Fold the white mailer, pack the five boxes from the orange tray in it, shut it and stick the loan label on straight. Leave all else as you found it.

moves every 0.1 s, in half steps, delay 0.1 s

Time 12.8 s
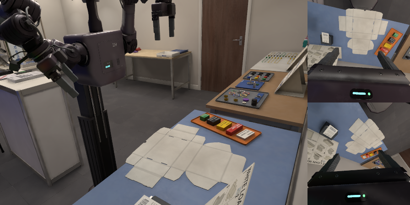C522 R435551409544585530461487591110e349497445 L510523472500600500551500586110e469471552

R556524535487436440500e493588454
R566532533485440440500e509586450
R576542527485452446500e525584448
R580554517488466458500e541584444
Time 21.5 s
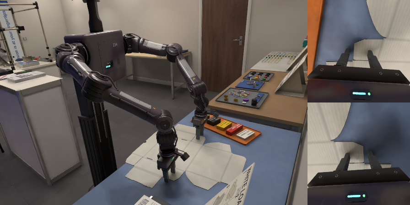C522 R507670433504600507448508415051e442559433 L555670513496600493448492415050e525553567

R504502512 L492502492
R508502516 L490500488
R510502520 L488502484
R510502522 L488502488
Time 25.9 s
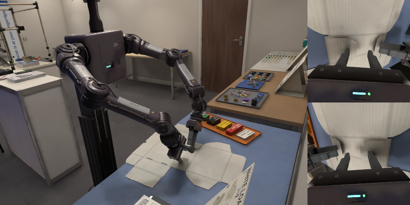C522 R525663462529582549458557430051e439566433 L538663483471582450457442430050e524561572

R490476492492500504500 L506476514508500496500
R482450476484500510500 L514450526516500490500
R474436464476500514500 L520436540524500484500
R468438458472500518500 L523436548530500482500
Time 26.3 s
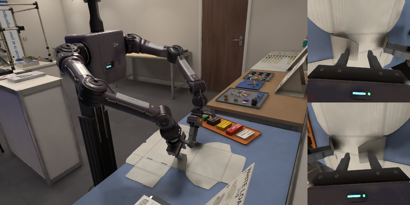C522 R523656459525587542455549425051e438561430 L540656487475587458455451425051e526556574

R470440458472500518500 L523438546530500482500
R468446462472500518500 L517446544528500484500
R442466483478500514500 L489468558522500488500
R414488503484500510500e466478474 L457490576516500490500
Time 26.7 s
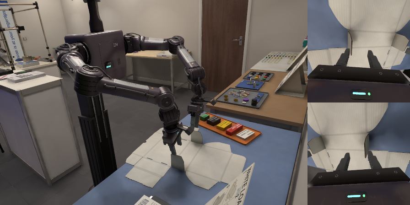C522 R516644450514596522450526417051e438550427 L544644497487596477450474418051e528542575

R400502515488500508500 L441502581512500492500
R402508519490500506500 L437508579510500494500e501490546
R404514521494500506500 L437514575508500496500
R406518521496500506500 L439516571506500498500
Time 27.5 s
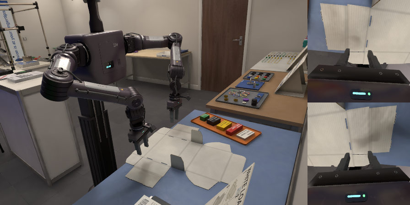C522 R474649458507599510448512415051e414548416 L518649531494599489449488415051e528540600

R426514519496500504500 L449514557504500498500e492504528
R444510513 L462510544e492504520
R468506508 L480506524502500500500
L492502508
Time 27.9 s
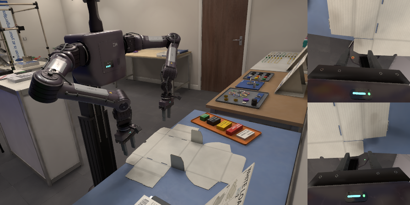C522 R459652462505600508448509415051e405549414 L508652542495600492449491415051e526541607

hold
hold
L500498500
hold
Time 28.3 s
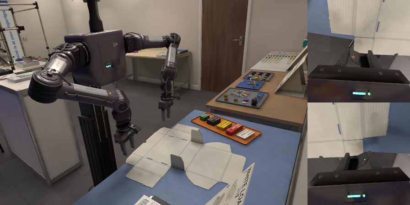C522 R459652462504600508448509415051e405549414 L508652542495600492449491415051e525541607

R498498502
L500500502
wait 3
R500542502498500500500 L498542500e500532486
R500582504 L498582498e500558480
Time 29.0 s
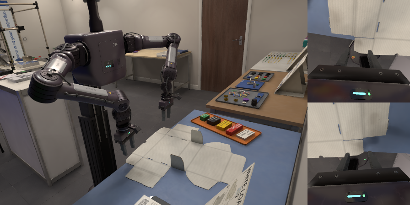C522 R459652462504600508448509415051e405549414 L508652542495600492449491415051e525541608

R500576504 L496576498e498554478
R500550502 L498550498e498534482
R498528504 L496526498e500516486
R496512506 L494510500
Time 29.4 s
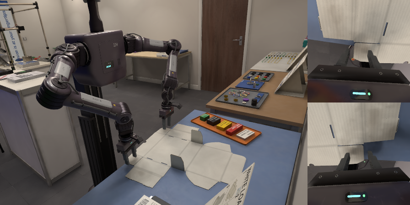C522 R460668462504600507448508415051e409556417 L508668542495600493449491415051e525551603

L496502500
hold
R500498500
hold
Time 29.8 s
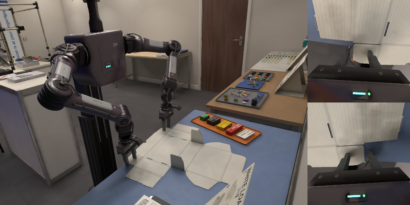C522 R459669463504600507448508415051e410557417 L507669541495600492449491415051e525552603

hold
hold
L498500502
L498500502
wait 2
R500502504 L496502498
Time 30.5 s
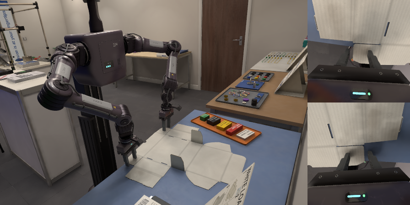C522 R460669463504600507448508415051e410557417 L507669541495600492449491415051e525552603

R502506508 L494504494
R504504510 L492504492
R506502512 L492502492
R508502516 L494500490
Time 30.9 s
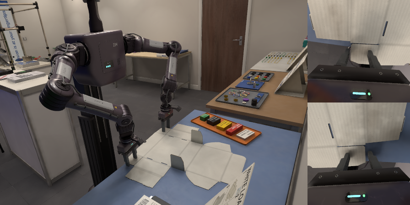C522 R460670464504600507448508415052e411558417 L506670540495600492449491415050e526553601

R508502514 L494500492
hold
R504500510 L496496496
R506490510 L496486494
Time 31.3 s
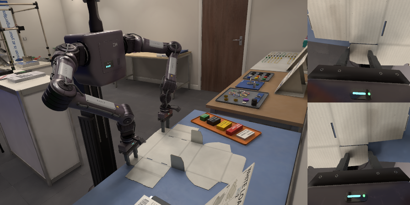C522 R461670465503600506448507415053e413558418 L506670539496600493449492414051e526553600

R504478510 L496476494
R504474510 L492474492
R504476512 L490476492
R506476512 L492476490
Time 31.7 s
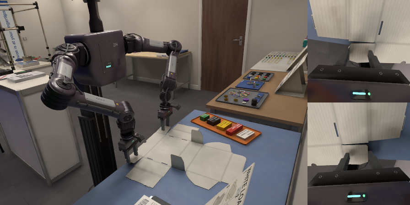C522 R461666465504600506448507415052e412557418 L506666539496600493449492414052e526552601

R506478510 L492478492
R500488500 L498488502
R492504490 L506504512
R488520486 L510520518
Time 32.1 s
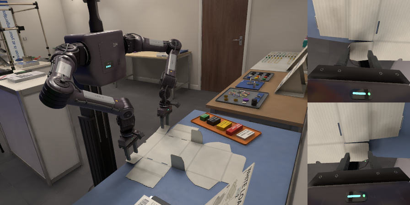C522 R461663465504600507448508415051e412555417 L505663539496600493449491415051e526550602

R488532488 L508532516
R494530494 L502530506
R502520502 L496520498
R504508510 L492508492
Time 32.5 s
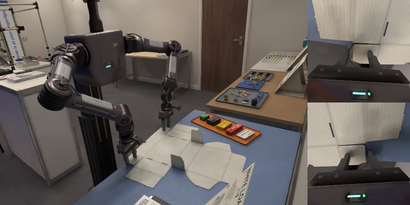C522 R460669463504600507448508415051e410557417 L507669541495600492449491415051e525552603

R506500516 L490500488
R506490514 L492488488
R506478512 L494476492e506484490
R510468514 L490468488e506482492
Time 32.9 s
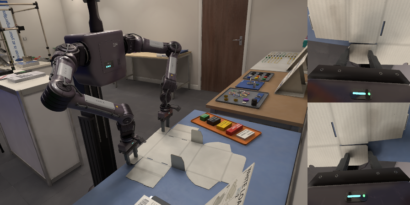C522 R461668465504600507448508415052e412558418 L506668539496600493449492414052e525553601

R512464518 L486464484
R514462522 L484462478
R516462528e518486500 L482464474
R520470534e528488504 L478472466
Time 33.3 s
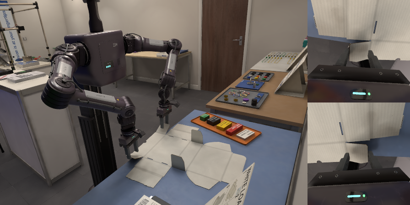C522 R462661467503600506448507415053e413556417 L504661537496600494449493414053e527549600

R526480542506500496500e528500508 L472482460494502502500
R527484546514500492500 L471486456486502508500
R529484552524500486500 L469484450476500516500
R527488554528500482500 L467488452472500518500
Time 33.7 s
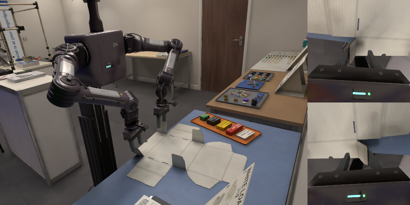C522 R468656476508599513449515416051e417555418 L499656527492599486449484416051e527549596

R527494552530500480500 L467496452470500518500
R525506544530500480500 L471506456470500518500
R524518538528500482500 L476516462470500518500
R518526532528500482500 L480524470472500518500
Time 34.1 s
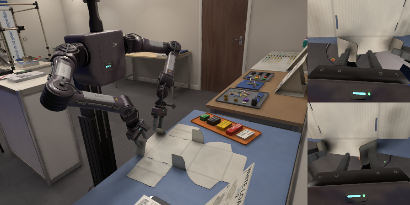C522 R474657487521591535453540422051e411558418 L492657517479591465453460422051e525553602

R514528524526500484500 L484528478474500516500
R506526514518500488500 L490526488482500510500
R502520506 L494520496492500504500
R500512504502500498500 L496510498496500502500
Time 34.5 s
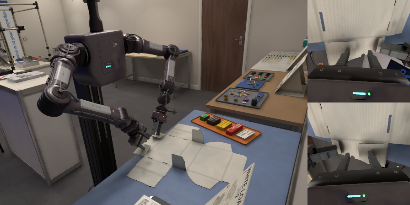C522 R477663492529582549458557430050e407564419 L490663513471582452457443430051e523559605

L498504500
hold
hold
R496474492492500506500 L510478516508498494500
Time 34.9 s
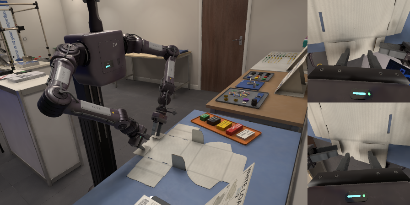C522 R477663492530582549458557430051e407564419 L490663513470582451457442430050e522560605

R492448480484498510500 L520450532518498490500e510454512
R484438468476498514500 L526438542524498486500
R472438460472500518500e518450488 L525438548528498482500
R471438456470500518500 L525440546530500482500
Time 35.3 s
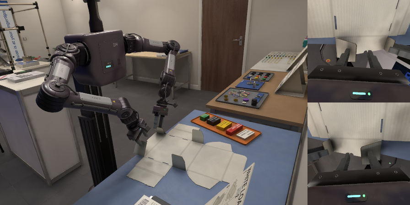C522 R475653486522590538454543422051e407559417 L494653520478590462454456423051e524552608

R472446460470500514484 L524446538528498484540
R480468474464504498500 L520464504522480492540
R486490486460506482500 L518484474516460498540
R488498492458506474500 L518492462512454500540
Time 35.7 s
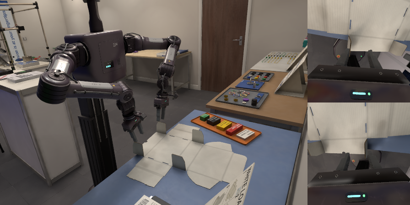C522 R470644479520597513451522415051e411551416 L499644523488597478461475412059e526545605

R488498494458506470500 L518494460510452502529e511502446
R488500494458506468500 L516494462508452502500e509498448
R488508496460506470500e548542527 L516496462508452502500
R490538502470504478500e564526531 L514500462508452502500
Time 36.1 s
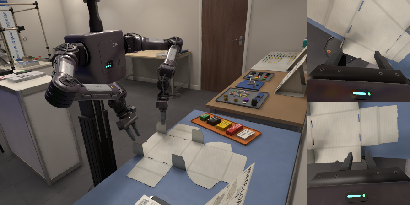C522 R468644477542589483450506413035e416555418 L504642514494598481496481402092e528545594

R494566502480504486500e584504535 L514504466508454502500
R496570496e584486537 L514506466508454500500
R498556498496500498480e568486533 L512510468510452502500
R498530500e538492518 L510512468508452502500
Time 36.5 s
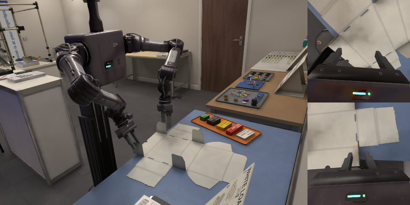C522 R467658477549582471449500414035e432558426 L507644506499599487532488406095e528547583

R498508502502500500466e510494504 L508516470508452502500
L508520472508452502500
L508524472508452502500
L508532474508454500500
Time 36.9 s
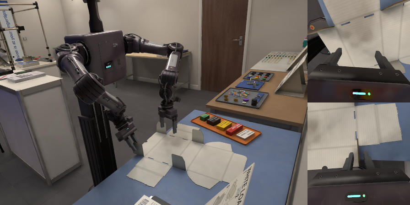C522 R467660477549582471449500414021e437557428 L510648500500600493565495424095e527552572

L508542476508456500500
L506560480506466502500
L502574488504478502500
L500564496502488500500
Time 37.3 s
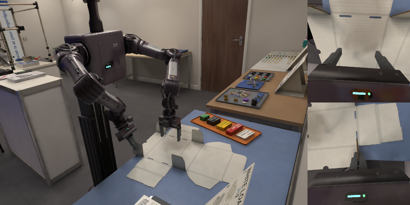C522 R467660477549582471449500414003e437557428 L511660494500600499584500446095e522559562

L500542500
L500522502
L498512502
L498508504
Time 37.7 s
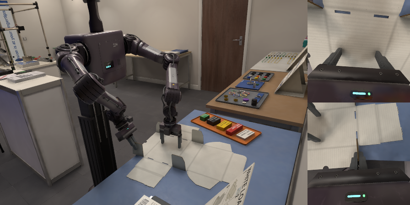C522 R467660477549582471449500414003e437557428 L512669494500600500586500449095e519565559

L500508504
L500506502
L500510502
L500514502
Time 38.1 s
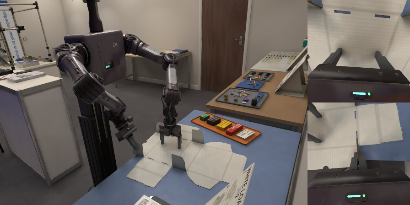C522 R467660477549582471449500414003e437557428 L512670494500600500586500449095e518565559

L500518502
hold
hold
R508490496500500500504
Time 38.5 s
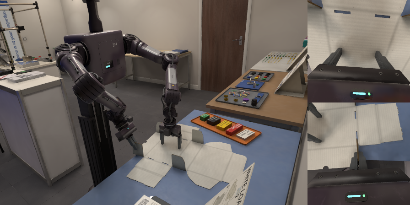C522 R467660477549582471449500414003e437557428 L512670494500600500586500449095e518566559

R518484490502500502500
R526480488510500516500
R530480486520500532500
R530482486526502540500
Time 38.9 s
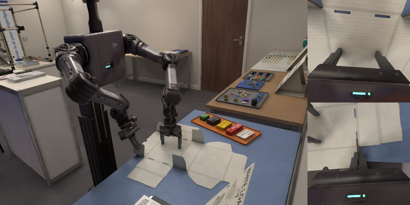C522 R469658475538590477450499414003e432556425 L512670493500600500587500450095e518566558

R532488486526502542500
R532492484526502542500
R532498484526502542500
R530502484526502542500e540496522
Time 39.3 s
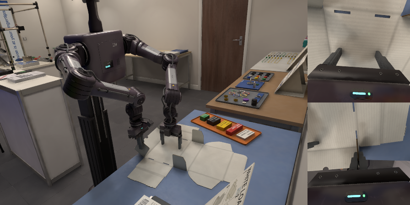C522 R474656472504600497450499414003e431551423 L512670493500600500587500450095e518566558

R528508484526502542500e554502535
R528512486525502544500
R524516488526502542500e575518567
R522520490520502532500e571514573
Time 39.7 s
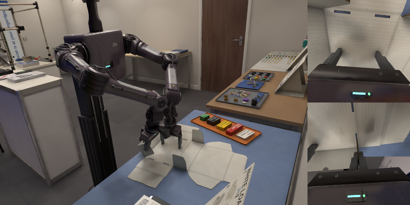C522 R480657469469593518450500414003e443552431 L512670493500600500587500450095e518566558

R522524490512500520500
R524528490
R522530490498502498500
R514522496
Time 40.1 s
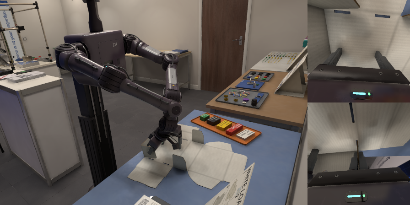C522 R484660466456586526450500414003e455555445 L512670493500600500587500450095e518566558

hold
hold
hold
L496476506
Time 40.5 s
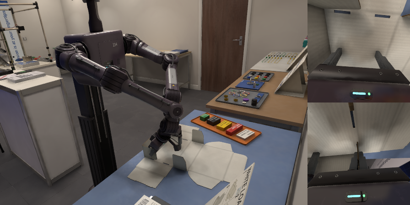C522 R485662466456586526449500414003e457556448 L512670493500600500587500450095e518566558

L494434508e520464512
L496404504e524450512
L488402508e520452512
L472418518e518448510
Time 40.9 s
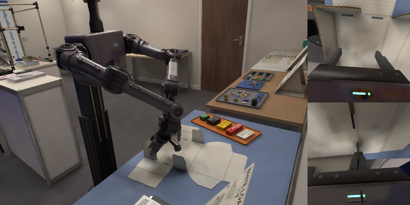C522 R486662466456586526449500414003e456556447 L511655494500600500586500449095e522559561

L458444526e514450506
L458500526e504484502
L468554520
L486584510
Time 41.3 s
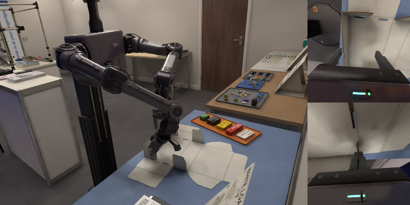C522 R486662466457586526449500414003e456556447 L503649499500600500586500449095e525551564

L502588500
L506572496
L504548498
L502526498
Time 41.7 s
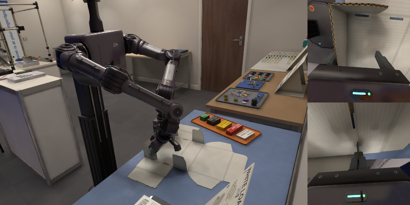C522 R486662466456586526449500414003e456556447 L503666499500600500586500449095e521560561

L500514500
L502508500
L500508502
L500508502
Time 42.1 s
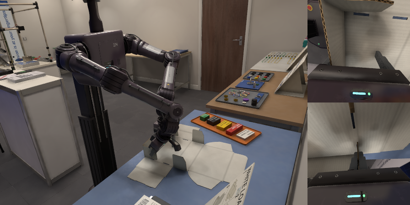C522 R486662466457586526449500414003e456556447 L504670499500600500586500449095e520562561

L498510502
L498514502
L498518502
R498506502500500500500 L498518502
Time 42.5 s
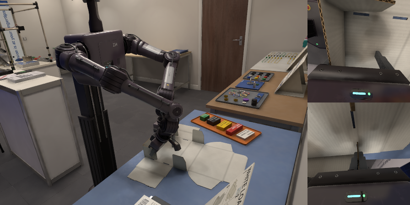C522 R486662466457587525449500414003e456556447 L504670498502600499586498449094e520563561

hold
hold
R500500500
hold
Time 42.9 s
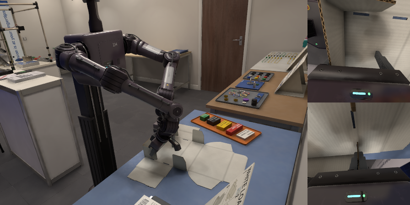C522 R486662466457587525449500414003e456556447 L504670498502600499586498449094e520563561

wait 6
R500500500500500500514
hold
hold
hold
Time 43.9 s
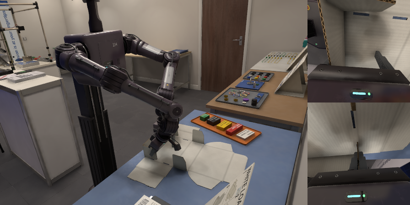C522 R486662466457587525449500414008e456556447 L504670498502600499586497449094e520563560

hold
hold
R500490498500500500514
R508456494500502500500e504464490
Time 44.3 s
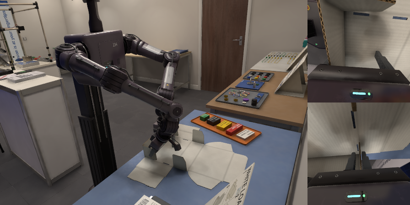C522 R486662466457587525449500414023e456556447 L504670498502600499586497449094e520563560

R516428488498508500540e502438482
R520432482492524498540
R520452476486540498540e476460466
R518470476484546496535e474470464
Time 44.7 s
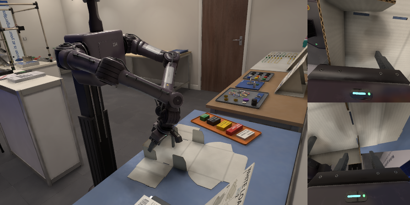C522 R490649463462588527438497421066e455546442 L504670498502600499586497449094e520563560

R516482478482546496500
R516488478482548496500
R518490478484548496500
R518492478484548496500
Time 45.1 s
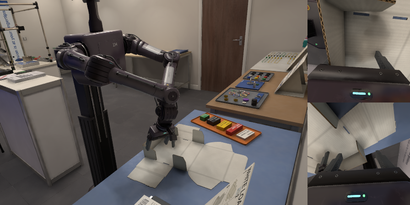C522 R494644458475593526414491450094e448542434 L504670498502600499586497449094e520563561

R520494478482548496500
R526494480482546496500
R532496480482546496500
R538498482482548496500
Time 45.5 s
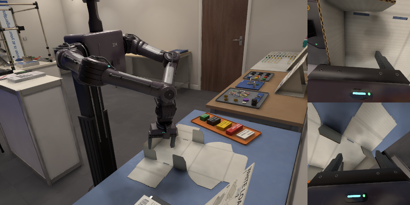C522 R499643453486597520402489486094e443543429 L504670498502600499586497449094e520563561

R544500485482548496500
R550502485482548494500
R550504485482546494500
R550510487484546496500
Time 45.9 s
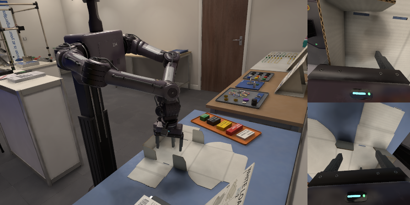C522 R509643449496599510403494524094e445544431 L504670498502600499586497449094e520563561

R546524489484544496500
R530556492488530496500
R512582496494514498500
R502580498
